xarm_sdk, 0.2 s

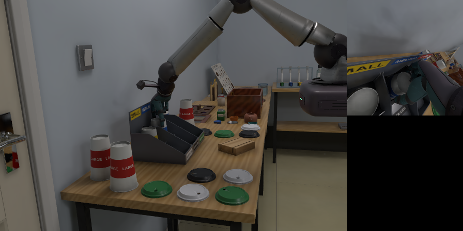R 693 5 117, -1 -1 -100, 65 -76 0, 53, tips 15 0 125, 15 93 126, 6 43 73, -10 40 64, -21 39 58. Base. Camera 229 1168 427, 31 -92 -22, -95 -31 -5
arm.set_servo_cartesian([693.2, 4.8, 117.4, 179.7, 0.6, 40.2])
arm.set_gripper_position(467)
arm.move_thumb(14.7, 0.4, 124.5)
arm.move_index(14.7, 92.9, 125.9)
arm.move_middle(6.1, 43.3, 72.9)
arm.move_ring(-10.2, 39.6, 64.2)
arm.move_little(-21.2, 38.8, 58.2)
base.move(0.0, 0.0, 0.0)

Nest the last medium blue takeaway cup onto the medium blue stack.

arm.set_servo_cartesian([693.4, 4.9, 120.0, 179.7, 0.6, 40.2])
arm.set_gripper_position(470)
arm.move_thumb(14.7, 0.6, 124.5)
arm.move_index(14.7, 93.2, 125.9)
arm.move_middle(6.1, 43.3, 73.2)
arm.move_ring(-10.2, 39.6, 65.8)
arm.move_little(-21.0, 39.0, 59.1)
base.move(-0.1, 0.0, 0.0)
